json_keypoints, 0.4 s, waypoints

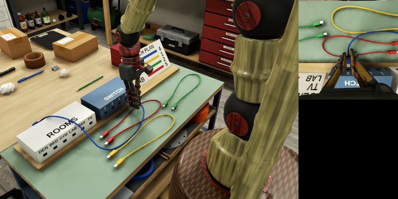R 483 -120 46, -9 0 -100, -2 100 0, 13. Base. Camera -49 496 670, 48 -64 -60, -79 -61 0
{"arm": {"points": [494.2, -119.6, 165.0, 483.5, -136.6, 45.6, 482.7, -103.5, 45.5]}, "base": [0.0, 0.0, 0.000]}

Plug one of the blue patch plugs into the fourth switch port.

{"arm": {"points": [501.5, -120.2, 161.7, 490.7, -130.6, 42.2, 490.2, -110.6, 42.2]}, "base": [0.2, 0.0, 0.000]}
